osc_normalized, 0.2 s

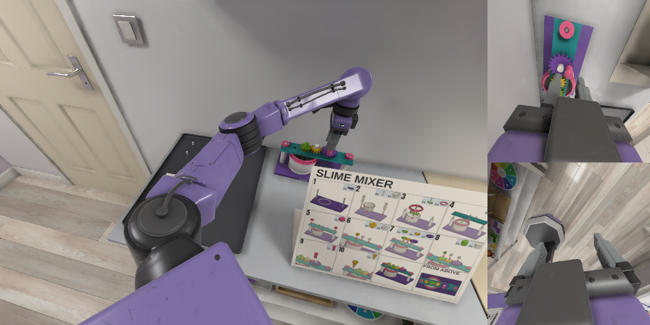R 348 -377 239, 0 0 -100, 0 -100 0, 94. L 634 375 172, 1 1 -100, -75 -66 -2, 30. Base. Head 58 46. Camera 94 67 646, 37 59 -72, 85 -53 0

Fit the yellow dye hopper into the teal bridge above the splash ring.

[0.000, 0.000, 0.000, 0.000, 0.000, 0.000, -1.00, -0.202, 0.184, 0.007, -0.005, 0.001, 0.136, 0.05, 0.000, 0.000, 0.000, 0.000, 0.000]
